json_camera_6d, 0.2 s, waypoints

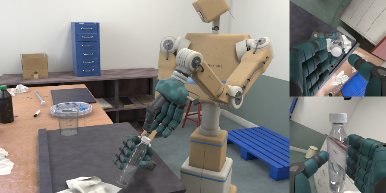R -37 234 1107, -7 2 -100, -88 -48 5, 40, tips 0 -34 179, 43 32 183, 14 32 183, -14 32 183, -43 32 183. L 33 102 1087, -47 88 5, -46 -20 -86, 48, tips 0 39 180, 43 -35 183, 14 -35 183, -14 -35 183, -43 -35 183. Camera 660, 1 -97 -25
{"right": {"position": [-0.037, 0.234, 1.107], "rotation": [0.478, -0.877, -0.054, -0.876, -0.481, 0.049], "gripper": 0.040, "thumb": [0.000, -0.034, 0.179], "index": [0.043, 0.032, 0.183], "middle": [0.014, 0.032, 0.183], "ring": [-0.014, 0.032, 0.183], "little": [-0.043, 0.032, 0.183]}, "left": {"position": [0.033, 0.102, 1.087], "rotation": [0.750, 0.433, -0.500, -0.462, -0.198, -0.864], "gripper": 0.048, "thumb": [0.000, 0.039, 0.180], "index": [0.043, -0.035, 0.183], "middle": [0.014, -0.035, 0.183], "ring": [-0.014, -0.035, 0.183], "little": [-0.043, -0.035, 0.183]}}

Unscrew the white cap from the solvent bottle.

{"right": {"position": [-0.037, 0.233, 1.107], "rotation": [0.479, -0.876, -0.053, -0.875, -0.481, 0.049], "gripper": 0.025, "thumb": [0.000, -0.012, 0.172], "index": [0.043, 0.019, 0.180], "middle": [0.014, 0.019, 0.180], "ring": [-0.014, 0.019, 0.180], "little": [-0.043, 0.019, 0.180]}, "left": {"position": [0.023, 0.123, 1.091], "rotation": [0.750, 0.433, -0.500, -0.461, -0.201, -0.865], "gripper": 0.041, "thumb": [0.000, 0.031, 0.178], "index": [0.043, -0.033, 0.183], "middle": [0.014, -0.033, 0.183], "ring": [-0.014, -0.033, 0.183], "little": [-0.043, -0.033, 0.183]}}
